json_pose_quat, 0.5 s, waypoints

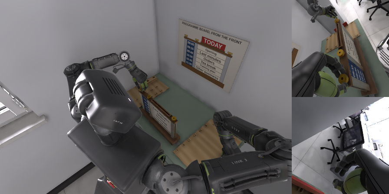R 334 -330 139, -38 5 -92, -32 -95 8, 13, tips 15 33 124, 24 61 125, 6 60 125, -10 40 66, -21 39 60. L 417 264 252, 0 1 -100, -1 100 1, 18, tips 15 -31 124, 24 -65 125, 6 -64 124, -10 -42 57, -22 -42 51. Base. Camera -59 -276 939, 47 50 -73, 63 -77 -12
{"right": {"position": [0.334, -0.330, 0.139], "rotation": [0.010, 0.967, -0.165, -0.196], "gripper": 0.013, "thumb": [0.015, 0.033, 0.124], "index": [0.024, 0.061, 0.125], "middle": [0.006, 0.060, 0.125], "ring": [-0.010, 0.040, 0.066], "little": [-0.021, 0.039, 0.060]}, "left": {"position": [0.417, 0.264, 0.252], "rotation": [0.002, -0.004, 1.000, 0.005], "gripper": 0.018, "thumb": [0.015, -0.031, 0.124], "index": [0.024, -0.065, 0.125], "middle": [0.006, -0.064, 0.124], "ring": [-0.010, -0.042, 0.057], "little": [-0.022, -0.042, 0.051]}, "base": [0.000, 0.000, 0.000]}

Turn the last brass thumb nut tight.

{"right": {"position": [0.334, -0.330, 0.140], "middle": [0.006, 0.061, 0.126], "ring": [-0.010, 0.040, 0.065]}, "left": {"position": [0.417, 0.264, 0.256], "rotation": [0.001, -0.047, 0.999, 0.005], "gripper": 0.026, "thumb": [0.015, -0.028, 0.124], "index": [0.024, -0.069, 0.125], "middle": [0.006, -0.068, 0.124], "ring": [-0.010, -0.041, 0.057], "little": [-0.021, -0.041, 0.051]}}
